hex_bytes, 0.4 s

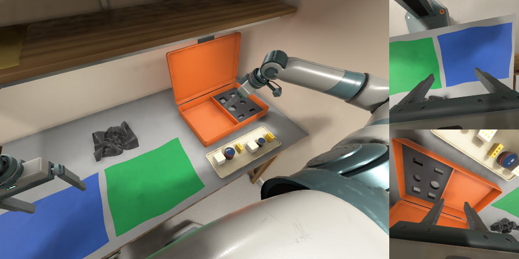R 170 513 559, -33 89 31, -66 2 -75, 63. L -418 514 139, 0 100 0, -88 0 -47, 128. Base. Head -28 52. Camera 1473, 0 79 61, 100 0 0

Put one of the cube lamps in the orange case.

8F9A178056C287D4BD825800800800800800800000800800800800800
